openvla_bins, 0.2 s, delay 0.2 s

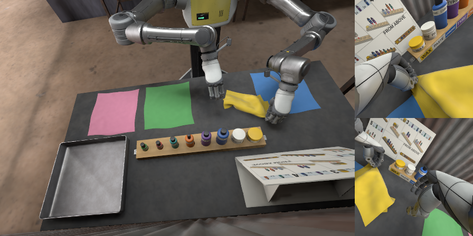R 180 -123 781, 22 49 84, 7 86 -51, 44, tips 14 21 134, 25 81 135, 6 81 135, -12 81 131. L 416 -11 793, 5 40 92, 18 -91 39, 0, tips 19 -53 130, 20 -65 136, 5 -59 132, -11 -58 131. Base. Camera 759, -12 -49 -86

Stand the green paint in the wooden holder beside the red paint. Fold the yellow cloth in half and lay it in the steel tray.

128 128 128 128 128 128 109 128 128 128 128 128 128 128 128 128 128 128 128 128 128 128 128 128 128 5 123 158 141 129 108 135 128 115 132 128 118 128 128 128 128
